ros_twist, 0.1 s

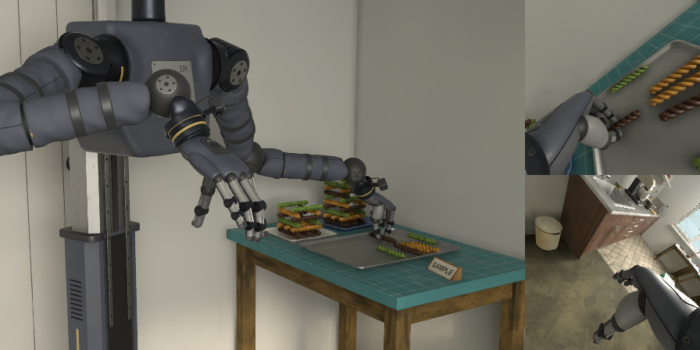R 490 -307 283, 0 0 -100, 100 0 0, 96, tips 15 -12 123, 21 106 124, 4 106 125, -13 107 122, -28 104 102. L 247 755 20, 0 0 -100, -36 -93 0, 4, tips 15 -32 125, 16 -59 126, 7 -44 74, -10 -40 66, -21 -39 59. Base. Camera 1151 -1181 541, -56 81 -16, 82 57 0

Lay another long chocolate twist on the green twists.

right_twist: {linear: {x: 0.000, y: 0.000, z: 0.000}, angular: {x: 0.00, y: 0.00, z: 0.00}}
right_gripper: {position: 0.096}
right_thumb: {thumb_x: 0.000, thumb_y: 0.000, thumb_z: 0.000}
right_index: {index_x: 0.000, index_y: 0.000, index_z: 0.000}
right_middle: {middle_x: 0.000, middle_y: 0.000, middle_z: 0.000}
right_ring: {ring_x: 0.000, ring_y: 0.000, ring_z: 0.000}
right_little: {little_x: 0.000, little_y: 0.000, little_z: 0.000}
left_twist: {linear: {x: -0.021, y: -0.013, z: 0.092}, angular: {x: 0.00, y: 0.00, z: 0.00}}
left_gripper: {position: 0.000}
left_thumb: {thumb_x: 0.010, thumb_y: -0.039, thumb_z: -0.019}
left_index: {index_x: 0.010, index_y: 0.034, index_z: -0.018}
left_middle: {middle_x: 0.000, middle_y: 0.000, middle_z: -0.010}
left_ring: {ring_x: 0.000, ring_y: 0.000, ring_z: -0.020}
left_little: {little_x: 0.010, little_y: 0.000, little_z: -0.020}
cmd_vel: {linear: {x: 0.000, y: 0.000}, angular: {z: 0.00}}
